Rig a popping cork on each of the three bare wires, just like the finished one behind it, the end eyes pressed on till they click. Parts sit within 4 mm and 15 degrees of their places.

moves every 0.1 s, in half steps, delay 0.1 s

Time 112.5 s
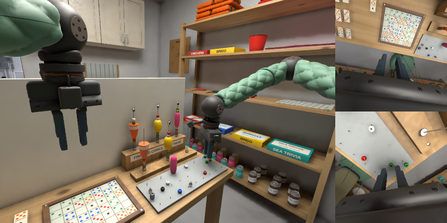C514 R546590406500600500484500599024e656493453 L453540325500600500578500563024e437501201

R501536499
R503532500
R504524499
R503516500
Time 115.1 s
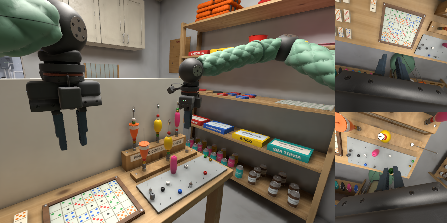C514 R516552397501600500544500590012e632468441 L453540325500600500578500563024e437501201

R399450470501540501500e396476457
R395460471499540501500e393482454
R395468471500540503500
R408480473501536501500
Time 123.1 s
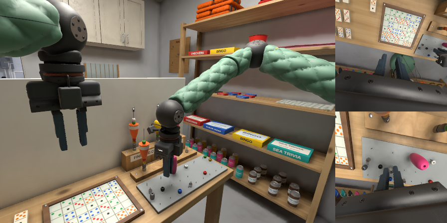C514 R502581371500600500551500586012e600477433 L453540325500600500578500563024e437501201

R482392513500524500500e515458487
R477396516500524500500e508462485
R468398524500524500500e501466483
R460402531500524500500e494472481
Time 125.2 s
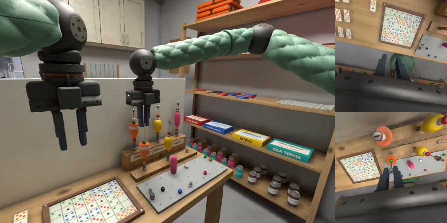C514 R479551387500600500578500563012e597466426 L453540325500600500578500563024e437501201

R504522499
R503532500e480522502
R503542500e480524502
R501540499
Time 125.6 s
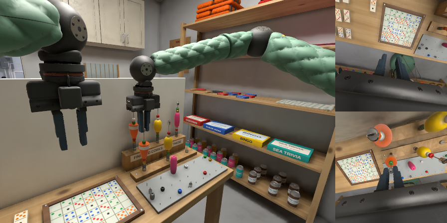C514 R480557387500600500577500563012e596469427 L453540325500600500578500563024e437501201

R501534499
R503516500
hold
hold
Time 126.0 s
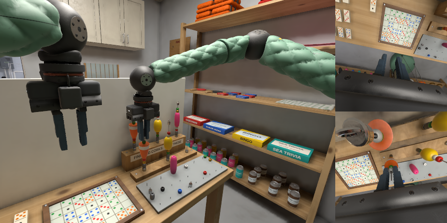C514 R480563387500600500577500563012e594471427 L453540325500600500578500563024e437501201

hold
hold
R503498500500500500510
hold
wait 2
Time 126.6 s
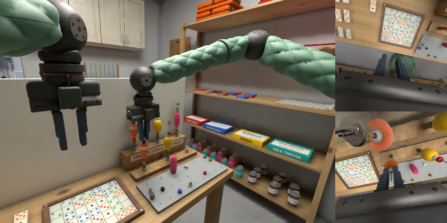C514 R480564387501600500577500563022e594471427 L453540325500600500578500563024e437501201

hold
hold
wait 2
R503478500
R504458499
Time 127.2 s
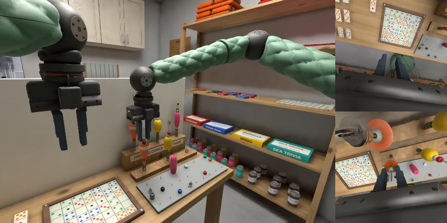C514 R480562387501600500577500563022e595471427 L453540325500600500578500563024e437501201

R504440499e500484492
R503436497501500501497e501480489
R505442493e498484489
R506460486e493494493
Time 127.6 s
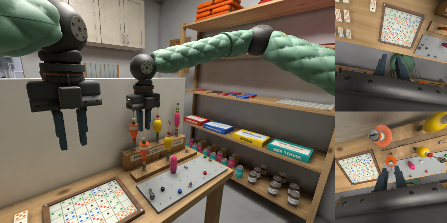C514 R480551386500600501578500563019e597465426 L453540325500600500578500563024e437501201

R513484467e489498491
R519500447499502501500e484496488
R525524429500504500500e477500486
R528542423500506500500e468506486
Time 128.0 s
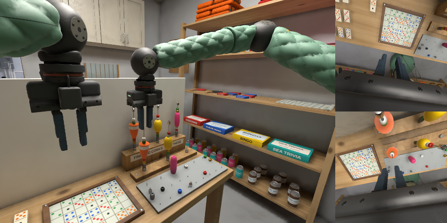C514 R483552375500600501579500562019e597462423 L453540325500600500578500563024e437501201

R528566423499506499500e461518487
R524580437499506501500e459528491
R519592453500506500500e456538494
R516592464500506500500e455542495
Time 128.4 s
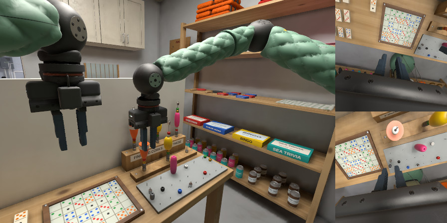C514 R487567364500600501581500559019e591465421 L453540325500600500578500563024e437501202

R511582476e459542497
R508568485499502501500e465540500
R505554493e472536502
R503542497500502500500
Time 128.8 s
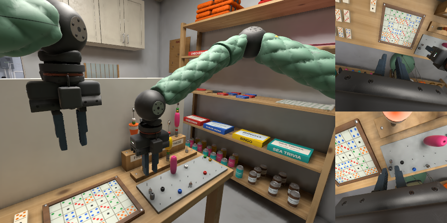C514 R488583360500600500582500557019e585471421 L453540325500600500578500563024e437501202

R504530499
R503518500
R503506500
hold
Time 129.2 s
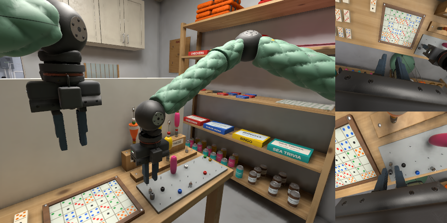C514 R488587360500600500583500556019e583473421 L453540325500600500578500563024e437501201

hold
hold
R501514499
R502530496
R502540496
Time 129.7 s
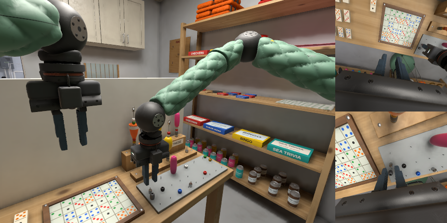C514 R488591360500600500582500557019e582475421 L453540325500600500578500563024e437501201

R501538499e479528498
R503530500
R503520500
hold
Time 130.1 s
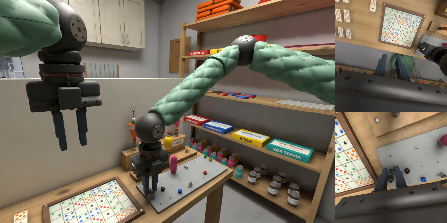C514 R488597360500600500583500556019e580478421 L453540325500600500578500563024e437501201

hold
hold
R501498499500500500481
hold
hold
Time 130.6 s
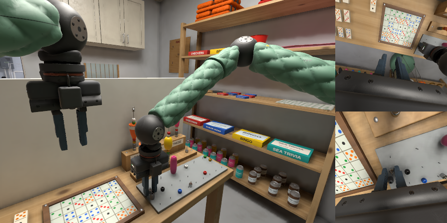C514 R488598360500600500583500556011e579479421 L453540325500600500578500563024e437501201

hold
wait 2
R503482500
R503466500
R503454500499490501500
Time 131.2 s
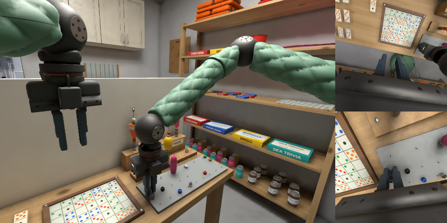C514 R488594360500600500582500557011e580478421 L453540325500600500578500563024e437501202

R503450500499480501500e510492505
R503448503500470500500e510494505
R501446504501464501500
R501452504500462500500
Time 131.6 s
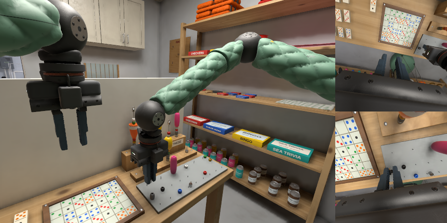C514 R488585360500600500570500571011e584474422 L453540325500600500578500563024e437501201

R500450506500460500500
R500450508500460500500
R500450508500462500500e507504507
R501450510500462500500e504502504
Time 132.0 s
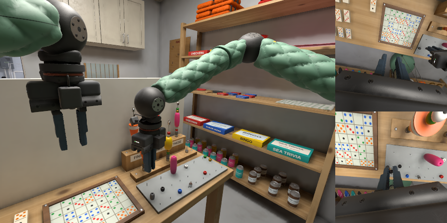C514 R488576362500600500548500588011e588474425 L453540325500600500578500563024e437501201

R498448513500460500500e505504506
R498452515500460500500e504510507
R498452515500460500500
R496454517500462500500
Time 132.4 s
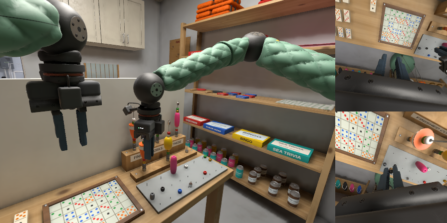C514 R487566365500600500521500598011e591473427 L453540325500600500578500563024e437501201

R496452520500462500500
R495454521500462500500
R496454522501460501500e503508506
R496458525501460501500e501508504
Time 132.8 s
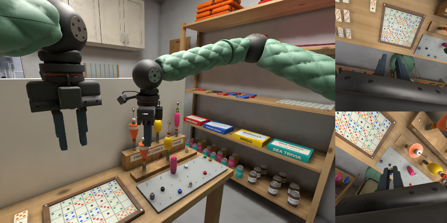C514 R485557369500600500493500600011e594474429 L453540325500600500578500563024e437501201

R495458527500462500500e498510504
R492460529500462500500e497516506
R491462532500462500500e497514506
R491466535500460500500
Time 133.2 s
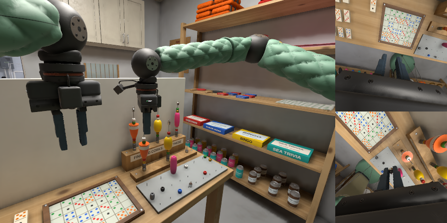C514 R483549375500600500467500594011e596475430 L453540325500600500578500563024e437501201

R491468535500462500500
R491474535501464501500
R491480535501468501500
R491490535500478500500
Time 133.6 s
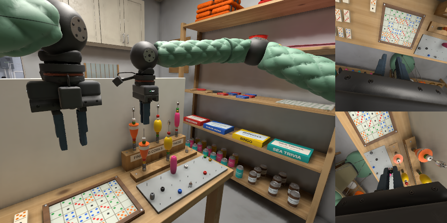C514 R481544383500600500444500583011e598477432 L453540325500600500578500563024e437501201

R493500531500490500500
R496508520500496500500e489514499
R501512507
R504508499
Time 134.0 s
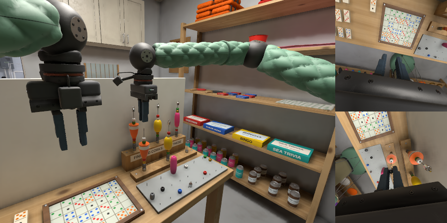C514 R479546387500600500439500580011e597479433 L453540325500600500578500563024e437501201

hold
hold
hold
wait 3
R503512500
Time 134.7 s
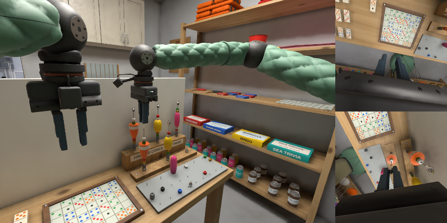C514 R480547387500600500440500580011e597479433 L453540325500600500578500563024e437501201

R503524500
R503526500
R501520501
R503516500
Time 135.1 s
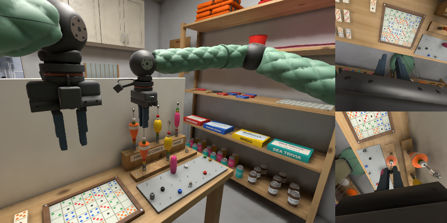C514 R479552387500600500440500580011e597482434 L453540325500600500578500563024e437501201

R504512499
R503508500
hold
hold
R503510500
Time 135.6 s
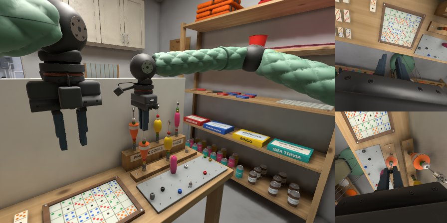C514 R480553387500600500440500580011e597483434 L453540325500600500578500563024e437501201

R503518500e487512498
hold
R501516499
hold
hold
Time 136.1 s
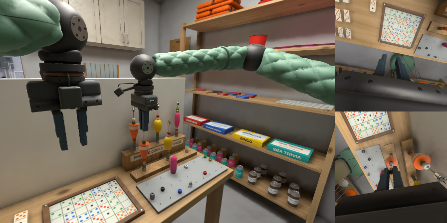C514 R480554387500600500440500580011e596483434 L453540325500600500578500563024e437501201

hold
R503502500
R503494500
R503492500
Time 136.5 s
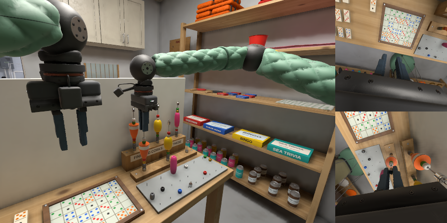C514 R480554387500600500440500580011e596483434 L453540325500600500578500563024e437501201

hold
R501490499501500501500
hold
R501490499500500500510
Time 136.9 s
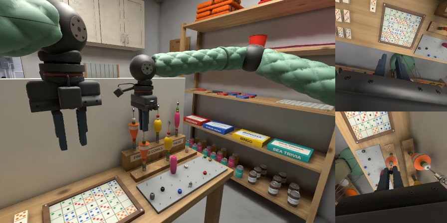C514 R480554387500600500440500580011e597483434 L453540325500600500578500563024e437501201

R501490499500500500509
hold
hold
hold
hold
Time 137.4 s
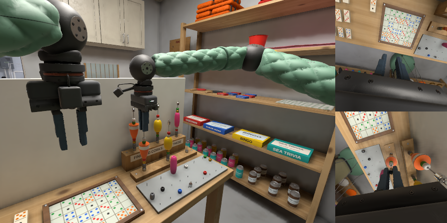C514 R480554387501600500440500580011e596483434 L453540325500600500578500563024e437501201

hold
R503494500
hold
hold
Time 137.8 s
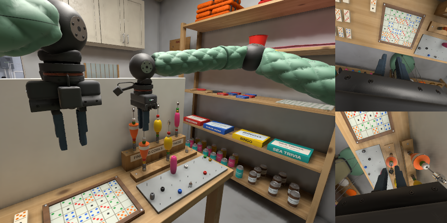C514 R479553387500600500440500580020e596483434 L453540325500600500578500563024e437501201

hold
R504478499
R503460497
R505456490
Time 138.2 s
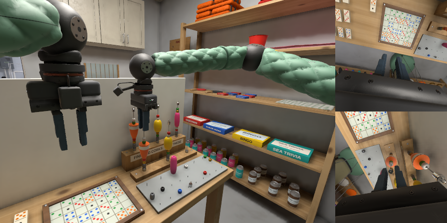C514 R479551387500600500440500580020e597481434 L453540325500600500578500563024e437501201

R510466478499496501504e491488490
R518482451500490500500
R526496425500482500500
R530520405500476500500e472512490
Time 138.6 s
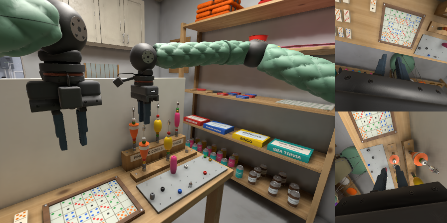C514 R482546380500600500436500577024e596478432 L453540325500600500578500563024e437501201

R531540404500474500500e466520490
R530564411500472500500e462532491
R526580425500472500500e461544495
R521594440499472501500e459554497
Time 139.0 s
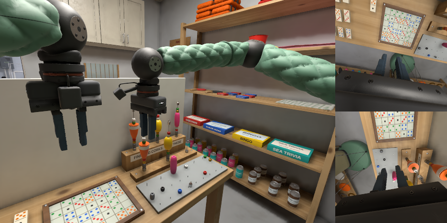C514 R487556362500600500423500563024e591482430 L453540325500600500578500563024e437501201

R516598455499474501500e462560500
R513594472500476500500e466564501
R509586481500478500500e467560500
R505568490500486500500e476548500
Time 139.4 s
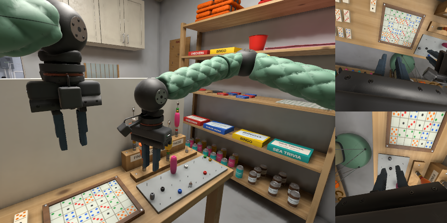C514 R490576353500600500412500548024e585493431 L453540325500600500578500563024e437501202

R503550494500492500500e480540499
R504536499e486532499
R503520500e493520501
R503508500
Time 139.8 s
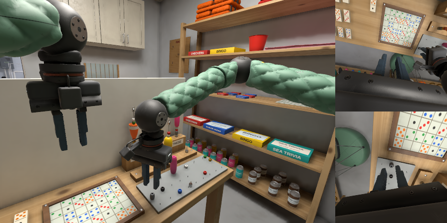C514 R490586353500600500410500543024e583497431 L453540325500600500578500563024e437501201

hold
hold
hold
R503514500
R503530500
